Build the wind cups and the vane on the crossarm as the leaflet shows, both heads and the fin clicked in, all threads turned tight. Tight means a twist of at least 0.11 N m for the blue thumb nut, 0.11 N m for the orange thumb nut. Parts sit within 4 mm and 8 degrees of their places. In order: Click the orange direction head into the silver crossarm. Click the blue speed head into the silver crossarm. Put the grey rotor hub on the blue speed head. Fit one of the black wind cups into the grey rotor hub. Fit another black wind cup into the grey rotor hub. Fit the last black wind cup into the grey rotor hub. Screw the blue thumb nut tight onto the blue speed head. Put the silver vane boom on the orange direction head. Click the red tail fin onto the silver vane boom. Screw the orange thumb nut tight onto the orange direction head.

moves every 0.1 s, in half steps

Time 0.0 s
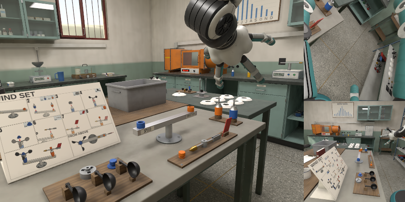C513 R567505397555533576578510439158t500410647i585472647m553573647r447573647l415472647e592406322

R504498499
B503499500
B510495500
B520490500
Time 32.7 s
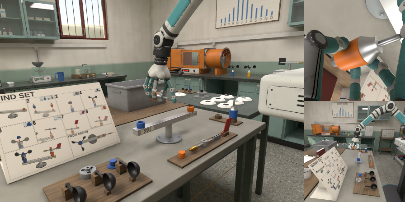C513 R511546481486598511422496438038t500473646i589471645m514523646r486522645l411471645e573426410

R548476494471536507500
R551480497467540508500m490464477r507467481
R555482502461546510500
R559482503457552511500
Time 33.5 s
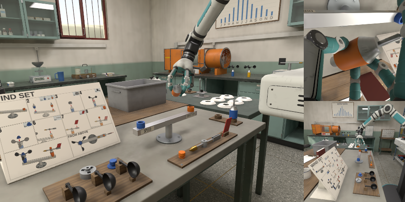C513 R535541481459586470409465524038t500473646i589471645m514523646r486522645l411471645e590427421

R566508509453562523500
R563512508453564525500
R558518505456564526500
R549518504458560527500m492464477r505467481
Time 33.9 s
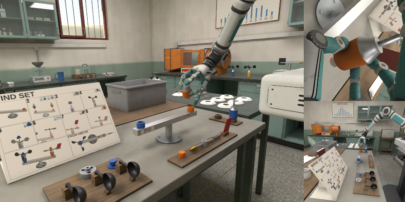C513 R547544483429564471441468574038t500473646i589471645m514523646r486522645l411471645e603431429

R540520502461558529500
R531520505465558529500
R524518510469556528500
R519516513473554527500
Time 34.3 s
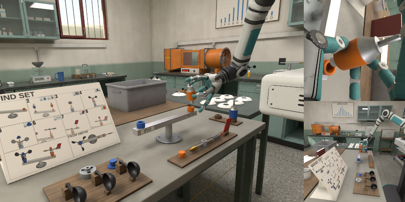C513 R553548486409541493485483597038t500473646i589471645m514523646r485522645l411471645e612436433

R513512515477550526500m493464477r504468482
R507510517480544525500
R502508520486538521500
R500506521488532516500
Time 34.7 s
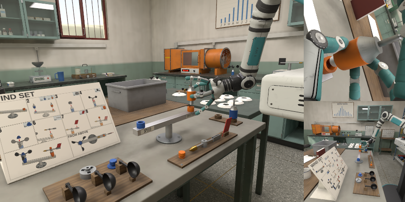C513 R554550492405526519519497598038t500473646i589471645m514522646r485522645l411471645e615441436

R500500513494518508500t500540470m494463477
R501498502499506502500
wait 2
Rm495463478r503468483
hold
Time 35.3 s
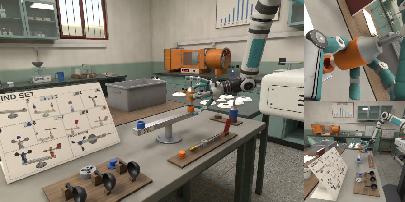C513 R554550493406524523524500597038t500472646i589471645m514522646r485522645l411471645e614442437

R499496496
R497496497
R497498497
hold
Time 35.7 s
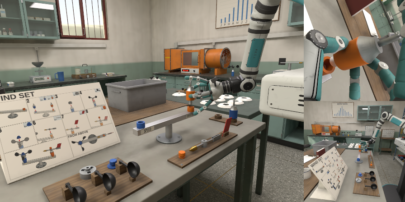C513 R554550493406524523524499597038t500472646i589471645m514522646r485522645l411471645e614442437

Rm496463478r502468483
hold
R501502498
R503512497502500499500
R506520498
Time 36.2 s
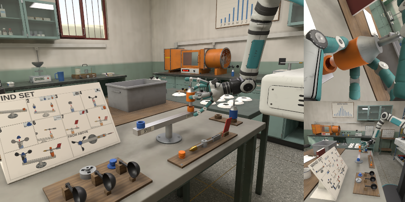C513 R554552493406524523524499597038t500472646i589471645m515522646r485522645l411471645e614443437

R504520499
R501520498
R501520498r501467483
R501516498
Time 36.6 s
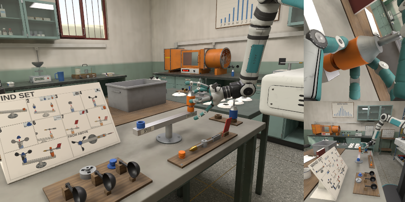C513 R554556493406524523524499597038t500472646i589471645m515522646r486521645l411471645e614447439

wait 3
Rt500523488m493481491r504483493
Rt500499500m500499500r500499500
Rm501500500r499500500
Rm501500500r499500500
Rt500501500m501500500r498500500
Rt500500499m501500500r498501500
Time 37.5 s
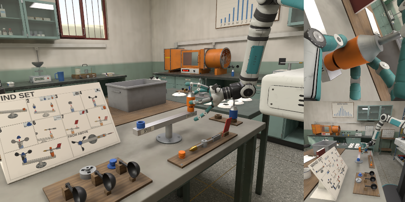C513 R554557493406524523524499597042t500469647i589471645m516524646r486523646l411471645e614448440

Rt500496500i502499499m503504500r495504500l498499499
Rt500491499i511496494m507509499r491509500l488496493
R499498498t500488500i516495491m509511500r490511501l485495491
Rt500492500i515495490m507508500r493508501l485495491
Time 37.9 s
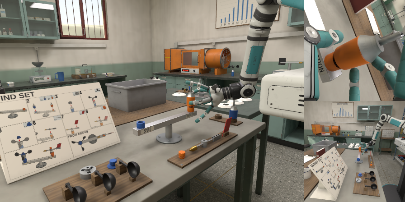C513 R554558493406524523524499597064t500459646i601467638m523532646r477532646l400467639e614448440

Ri512496491l488496491
Ri509497493l491497492
R505496496499500498500l493498494
R513492494499500496500i503499497
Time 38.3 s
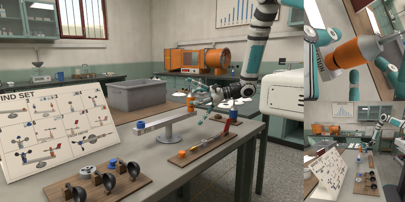C513 R555557492406525523524499597070t500457646i611464631m526535646r475534646l388464630e614447440

R525488492499500490500
R539482490497500484500i502499498
R542470487494500481500i503499497
R536456489494500481500
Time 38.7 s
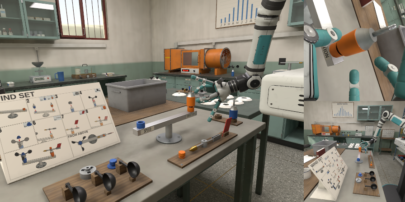C513 R563553490410537523524499597070t500457646i611464630m526535646r475534646l387464629e618439435

R525456492497500484500
R515468493498498488500
R507482496
R504492499499500498500
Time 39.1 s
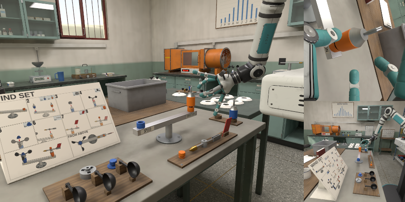C513 R566547490413544521523499597070t500457646i611464631m526535646r475534646l387464629e619430429

hold
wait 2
Rt500498501i501500499m501502501r499502501l501500501
Rt500486504i495502504m508511504r492511503l508502506
Rt500473504i485505511m517524504r482525504l517505513
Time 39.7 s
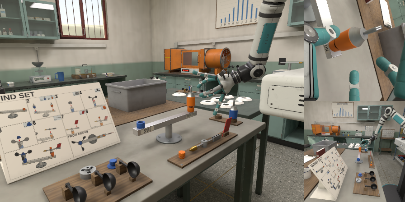C513 R566547490413544522523498597085t500449649i607465635m530541649r470540649l392465633e619430428

Rt500461500i479507513m523532500r476533500l523507515
Ri482506509m520528496r480528496l520507511
Rt500480496m512517496r488516496
hold
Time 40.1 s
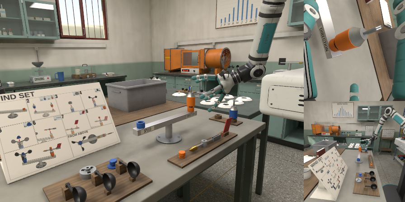C513 R566547490413544522523498597158t500413647i585473647m552572647r448571647l414472646e619430428

hold
hold
hold
R496492499503486495500t500505500i497501500m498498500r502498500l503501500
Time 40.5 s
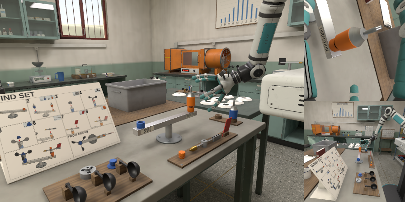C513 R566547490413544521522498598158t500410647i585472646m553573647r447573647l414472646e619430428

R492486502507470489500t500508500i494502500m496495500r504495500l507502500
R490484503510460484500t500511500i491503500m495493500r505493500l509503500
R488484502513456479500t500510500i491503500m494492500r506492500l510503500
R486480502516450476500t500508500i490503500m494492500r506492500l510503500
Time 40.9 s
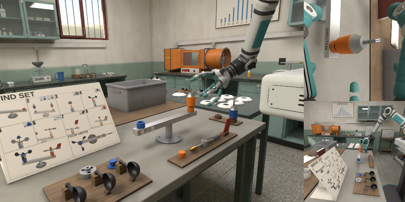C513 R564544490416555498490489599140t500423647i574476647m546564647r453564647l426476647e617430428

R484476503518446476500t500506500i490503500m494491500r506492500l510503500
R482476503521444473500t500504500i489503500m494491499r506492499l510503500
R480476504524442468500t500505500i489503500m494491500r506492500l511503500
R480474504527442467500t500506500i489504500m494491500r506492500l511503500
